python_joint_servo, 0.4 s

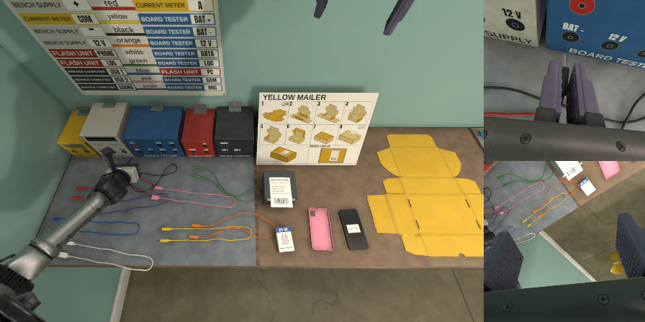R joints 126 -8 -125 38 -39 98 -142, 613 25 643, 0 0 -100, 0 -100 0, 94. L joints -22 43 4 93 -11 -28 -115, 399 585 73, 75 40 -53, 47 -88 0, 10. Torso joints 492. Base. Camera 219 28 823, 43 21 -88, 43 -90 0
right.servo_j([2.191, -0.142, -2.177, 0.656, -0.678, 1.703, -2.480])
right.gripper.move(0.094)
left.servo_j([-0.382, 0.743, 0.067, 1.615, -0.193, -0.490, -1.999])
left.gripper.move(0.010)
torso.move(0.492)
base.move(0.000, 0.000, 0.000)

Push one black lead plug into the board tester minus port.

right.servo_j([2.192, -0.141, -2.177, 0.659, -0.677, 1.702, -2.479])
left.servo_j([-0.313, 0.772, 0.005, 1.523, -0.171, -0.418, -2.009])
left.gripper.move(0.000)
